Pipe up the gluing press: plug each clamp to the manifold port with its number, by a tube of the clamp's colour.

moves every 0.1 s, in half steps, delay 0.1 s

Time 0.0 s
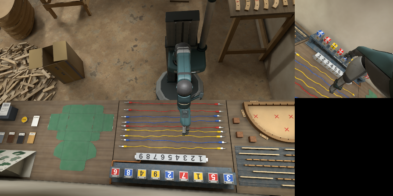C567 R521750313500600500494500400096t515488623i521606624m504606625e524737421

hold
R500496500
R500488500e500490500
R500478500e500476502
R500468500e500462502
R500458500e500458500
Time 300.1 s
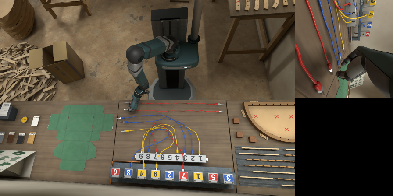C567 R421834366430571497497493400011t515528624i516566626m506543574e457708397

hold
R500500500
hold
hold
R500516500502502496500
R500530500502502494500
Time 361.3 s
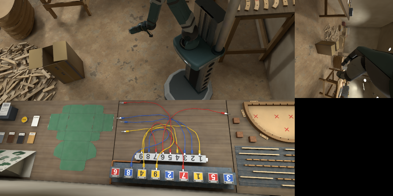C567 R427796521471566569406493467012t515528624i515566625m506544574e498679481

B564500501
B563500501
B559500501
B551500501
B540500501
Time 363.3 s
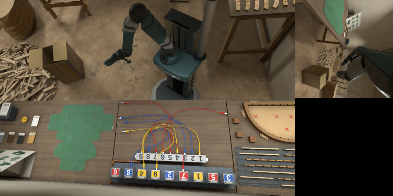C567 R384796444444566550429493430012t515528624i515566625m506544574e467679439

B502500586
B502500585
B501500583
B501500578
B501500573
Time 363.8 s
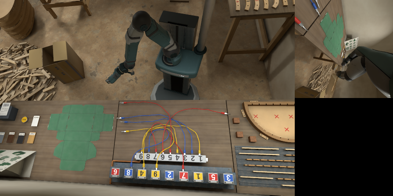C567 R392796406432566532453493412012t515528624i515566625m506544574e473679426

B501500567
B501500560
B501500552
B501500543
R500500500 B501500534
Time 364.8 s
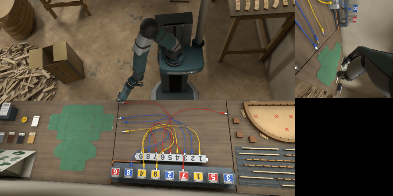C567 R409796374426566512478493403012t515528624i515566625m506544574e481679416

hold
R500520504500502498500
R502544508
R502570512498504496500
R502584514498506496500
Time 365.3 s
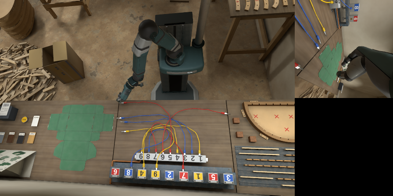C567 R409802375427567513477493403012t515528624i515566625m506544574e474683412

R502590518498506496500
R502592518500504496500
R502584516500504496500
R502574514498504496500
R502560510498504498500
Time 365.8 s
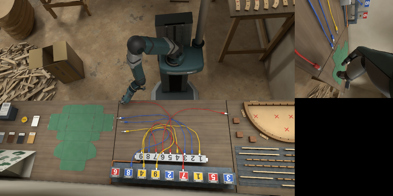C567 R410824379430570515472493404012t515528624i515566625m506544574e457700403

R504550508
R502536506500502498500
R502526506
hold
R500504502
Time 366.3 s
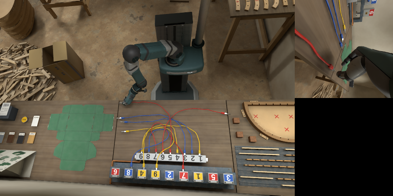C567 R411835381431571516470493405012t515528624i515566625m506544574e451708401

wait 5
R502500498
hold
hold
hold
R500516500500498504500
R500530500502496508500
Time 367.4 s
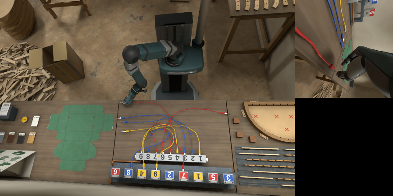C567 R411835381431571516471493405012t515528624i515566625m506544574e451710400

R500538500502496508500
R502536500
R502530500
R500522500
R500512500
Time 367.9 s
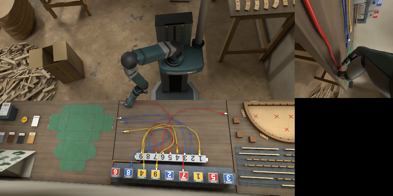C567 R411843381428567515473493404011t513528624i515566625m506544574e446719397

R500508500500500500500t503499501
Rt505498501
hold
Rt505503501i500496500
R500514498t504503501
R500522498t504503501i501495500
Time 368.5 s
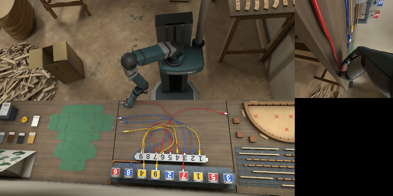C567 R411844382427567515473493404008t511531624i515565625m506544574e446720397

R500522498t504505500i501494500
Rt505505500
Rt505506500i501493500
Rt504506500i501492499
Rt504506500i501491499
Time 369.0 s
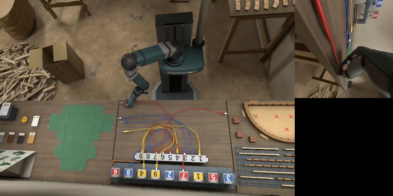C567 R411844381426566514473491404004t511534625i515563627m506544574e446721396

R500520498i501490499
R502504498506498494500t504506499i501492498
R506484496508496494500t505513495i503485494m500500498
R512452490508494496500t505520492i504478490m500500497
R518418486508490500500i503480492m500500497
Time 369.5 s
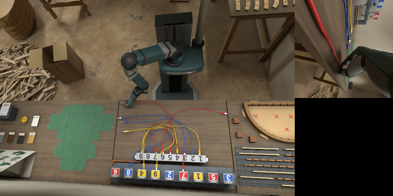C567 R412840380427567515475494403001t514536625i516559626m506544573e449715397

R526400482508488500500t502514496i502488496m500500497
R532398474510484500500t501512496m500500497
R536410454512480500500m500500497
R538428434512474500500t501515495i502486495m500500497
R550452418512470500500t501513496i502488496m500500497
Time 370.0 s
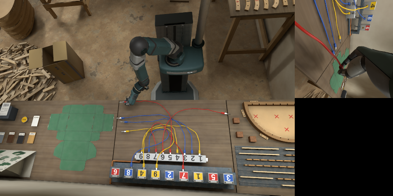C567 R420816370425565509491503400001t513536625i516559626m506544568e469691402

R562470414510466502500t502515495i503486495m500500497
R576478414510464502500t502517494i503484494m500500497
R582480418510464502500t503519493i503482493m500500497
R588482424510464502500t503521492i503480492
R592482428508464504500t503522491i503478491m500501498
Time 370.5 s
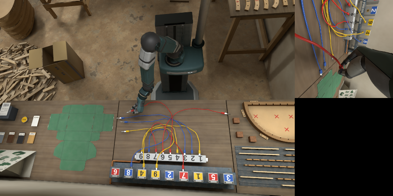C567 R438810349423564492521513403000t513536624i517559626m507544564e484685400

R596482432508464504500
R600482438508464504500t504521492
R604482444508464504500
R606484448508464504500
R610482454508464504500
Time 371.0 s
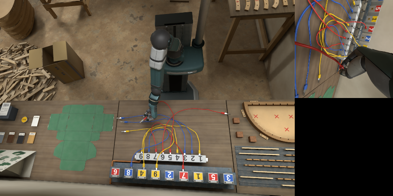C567 R463805334426562473549522416000t511537624i516559626m507545563e497681400

R612482460508464504500
R614482468508464506500
R614482474508464506500
R616480480506462506500
R616480480506462506500t506521492
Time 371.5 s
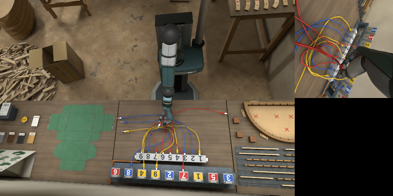C567 R491800326435560454572531437000t511537624i516559626m507545563e508677404

R610484468506464508500
R604488448506466508500
R602492436506468508500
R600494432506470508500
R598500434506472508500
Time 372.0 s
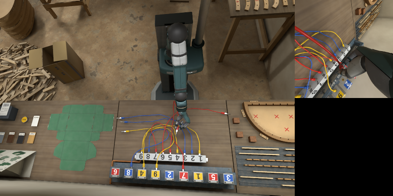C567 R516797313446559440584540463000t512537624i516559626m507545563e516678401

R598504432506472508500
R596508430504474508500
R594514430504476508500
R590520428504478508500
R588524426504478508500
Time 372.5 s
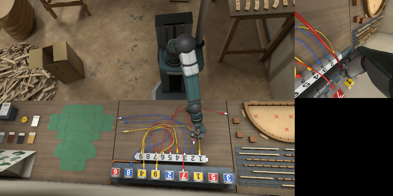C567 R540799295455558432586548484000t512537624i516559626m507545563e524687389

R584524426502480508500
R580526428502482508500
R564524428502486506500
R546522430500492504500
R526518436
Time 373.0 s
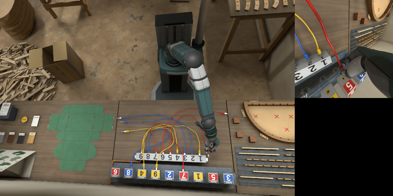C567 R557806275461557428585553497000t512537624i516559626m507545563e533701375

R512514446500500500500
R504510460
R500506474t506519494i502481493
R500502486t506517495i502483494
Rt505510497i502489497
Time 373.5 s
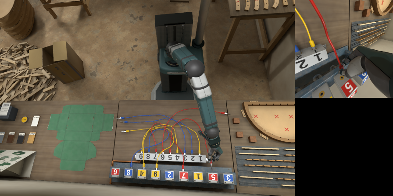C567 R559808266461557428584554497001t513537624i515560626m507545563e534708370

Rt503510497
Rt501510497i502488496
hold
hold
hold
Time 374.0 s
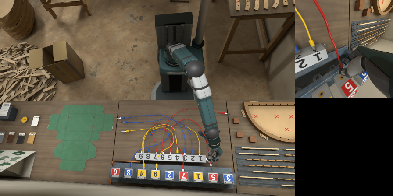C567 R559808266461557428584554496001t515536625i516560626m507545563e534708370

hold
R500500502
hold
Rt500511496
hold
hold
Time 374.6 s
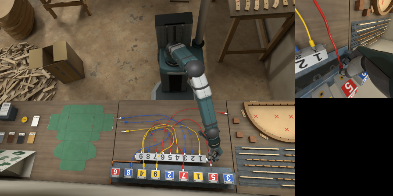C567 R559808266461557428584554496001t514536624i516560626m507545563e534708370

R496496496500502500500t500513496i502485495
R492494492t500514496
R492496490
R496500490t501514495
R500502490
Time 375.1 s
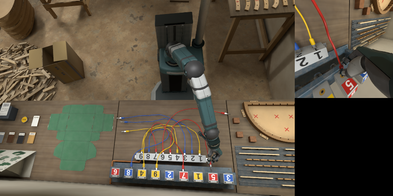C567 R558807264460557428584554496001t512537624i515560626m507545563e534709369

R502502490
R500500492
R496498494500502500500
R500500492
R506504490500500500500
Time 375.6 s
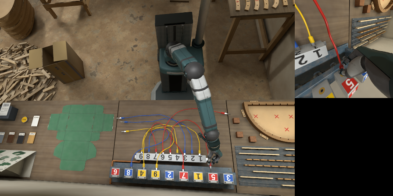C567 R557807262460557428584553495001t512537624i515560626m507545563e534711368

R506504488
R502500488
R500498488t500515495i503483494
R498498486t500517494i504480492
R498500484t500520493i504477491
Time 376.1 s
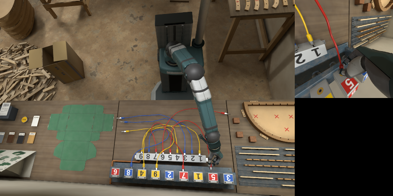C567 R558808260460557428584554495000t513537624i516560626m507545563e534713367

R498500484500502500500t502523491i504475490
R500498484t503526489i504474488
R500498486t504529487i505471486
hold
Ri505471486
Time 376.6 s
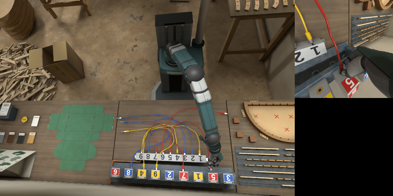C567 R558808258459557429584554495000t512537624i517559626m507545562e534714366

R500500494498500500500
R500502498
hold
hold
R502500496
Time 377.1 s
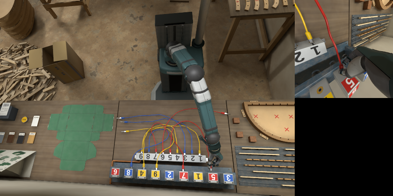C567 R558808258459557429584553495000t511538624i517559626m507545562e534714366

hold
Rt504522492i503478491
R502500498500500500500t501508498i500492498
R500500498t500499500i500501500
Rt500497500i501503500
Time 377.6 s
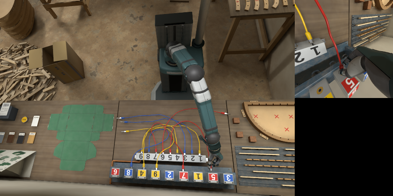C567 R558808259459557429584553495001t511536624i516560626m507545562e534714366

R500500500t500495500i501504500
R502502512t502493500i499505499m500499505
R502502524500498500500t503495500i499503499m500499506
R502502530t503497500i499501499m500500506
R502502526500498502500i499499500m500500502
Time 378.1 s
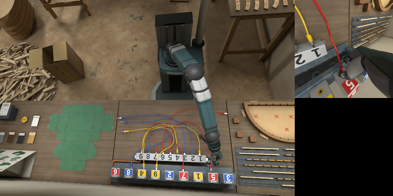C567 R558808262460557428584553495010t514529624i516565625m507544568e534711368

R500502514m500500502
Rt501500500m500500502
R500500500500500500500
R500500500m500500502
Rm500500502
R498500500m500500502
Rm499500502
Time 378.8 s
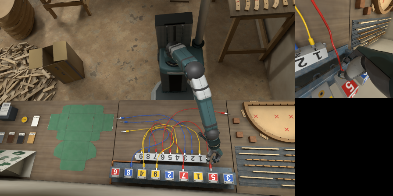C567 R558809264460557428584554496010t515529624i515564626m507544572e534710369

hold
Rt500505500i500495500m500500502
R500500502
Ri501494500
Rt500504500i501494500
Rt500504500i501494500
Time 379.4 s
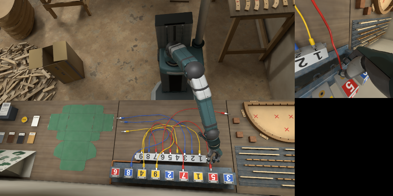C567 R558809264461557428584554496002t515534624i516558626m506544574e534710369

Rt500504500i501494500
Rt500504500i501494499
Rt500505500i501494499
R500498498t500506500i501493498
R498498490t500502499i500496499
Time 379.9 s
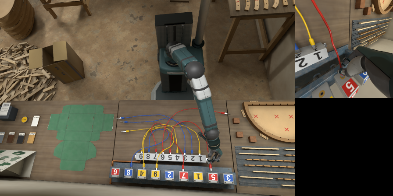C567 R558809264460557428584554496000t516537625i517554626m506544574e534710369

R496498482500502500500t501512496i502486495m500500499
R496498476t502522491i504477490m500500497
R496498472t502529487i505471486
R496496466m500500497
R498496462m500500497
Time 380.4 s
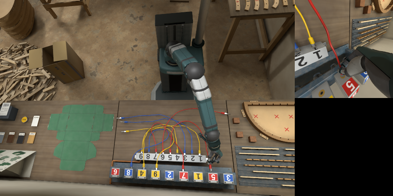C567 R558809263460558429584554496000t517537625i518550625m507544571e534712368

R494494460496502498500m500500497
R492496462m500500497
R494494474m500500497
R494496476m500500497
Rm500500497
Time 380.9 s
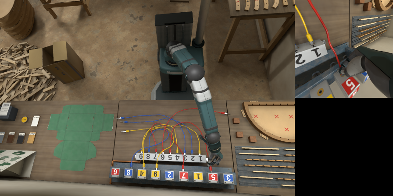C567 R558809260459558429584554495000t518537625i518550625m507544566e534714366

Rm500500497
R496496484
R498498492m500501498
R498498498498498500500
R498500502
R500500500
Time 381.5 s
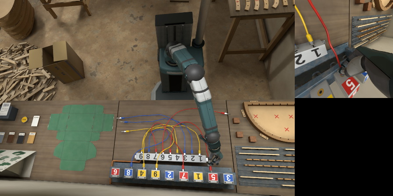C567 R558809260460557429584554496000t517537625i517550625m507545563e534713367

R500498500
hold
hold
Ri505475487
Rt500521491i503484492m500499502
Rt499504497i500501498m500498507
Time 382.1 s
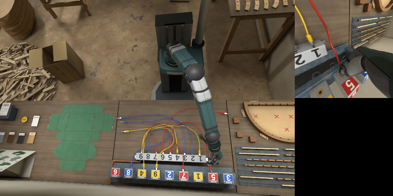C567 R558809261460557428584554496000t517537625i517550625m507545563e534713367

Rt498492499i498514500m500500508
Rt498489500i498516500m500501507
Rt498488501i498516501m500500506
Rt499495500i499507500
Rt500499500i500501500m500499501
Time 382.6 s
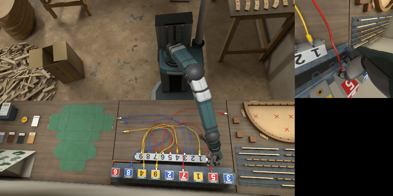C567 R558808260460557428584554496014t515527624i515567625m507544574e534712367

Ri500498500m499500500
hold
R500498500t500501500
R508480506500498500500
R520456516500496500500
R526436538500498496500
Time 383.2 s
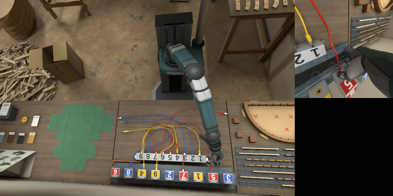C567 R560805262461557428584554497011t515528624i515566625m506544574e534710369

R524432558502504492500
R520450562504514484500
R516474558504524476500
R516494550506528472500
R516498546506528472500
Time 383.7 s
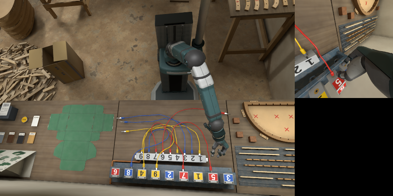C567 R565794276461565434591540486011t515528624i515566625m506544574e534697380

R516500544508528472500
R514500542508528472500
R514502542508528472500
R514502544506528472500
R514502544506526472500
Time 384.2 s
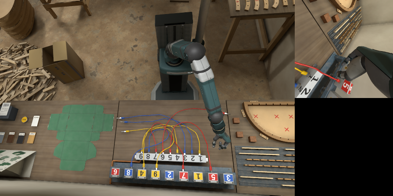C567 R569795288464578448592518464011t515528624i515566625m506544574e534691386

R514504542508526472500
R514504540508528472500
R512506540508526472500
R512506542508526472500
R512506542510526472500
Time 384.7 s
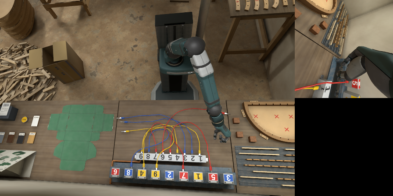C567 R573797299474589461583499444011t515528624i515566625m506544574e534688390

R512508540510526470500
R510510540510526470500
R510512540510526472500
R510510540510524472500
R512510538510524470500
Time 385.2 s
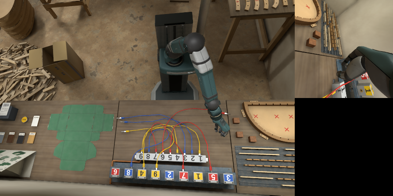C567 R576800310491596474566486426011t515528624i515566625m506544574e533685394

R510512538510524470500
R510516538510524470500
R510516538510524470500
R510516538510524470500
R510516538512524470500
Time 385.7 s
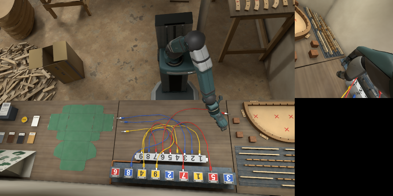C567 R579803320512598482543478412011t515528624i515566625m506544574e534685396

R508518540512522470500
R508518540512522470500
R510518540512522470500i501500500
R510518538512522468500
R510518540514522468500
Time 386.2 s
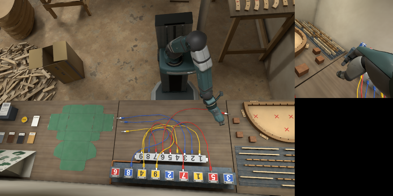C567 R582807330535593487519480404011t515528624i516566625m506544574e537686395

R510520540514520470500i499500500
R510526542514520470500
R512532544514518468500
R512542546514518468500
R512554548516516468500
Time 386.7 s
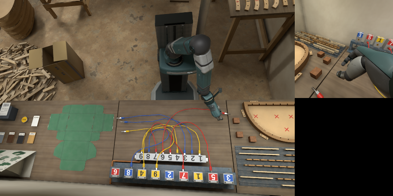C567 R586814341558581490497490401012t515528624i515566625m506544574e542691391

R514566546514514472500
R514572542512510478500
R510568534508506484500
R508560526506502490500
R506544520504500494500
